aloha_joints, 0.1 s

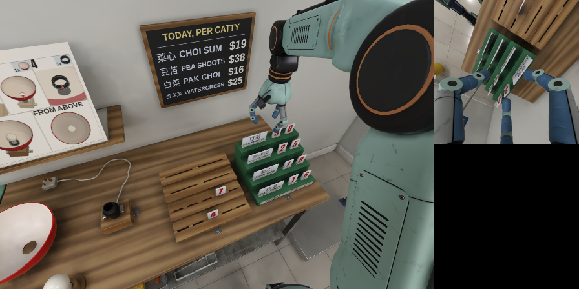R joints 7 17 87 0 71 -18, 490 -59 1116, -3 -1 -100, 98 19 -4, 66, tips 0 -41 146, 35 21 146, -36 21 146. Torso joints 285. Base. Head -10 48. Camera 49 196 1535, 66 -12 -74, -18 -98 0
[0.117, 0.297, 1.519, 0.004, 1.233, -0.315, 0.47, 0.000, -0.041, 0.146, 0.035, 0.021, 0.146, -0.036, 0.021, 0.146, 0.285, 0.000, 0.000, 0.000, -0.181, 0.840]

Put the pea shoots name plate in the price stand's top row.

done
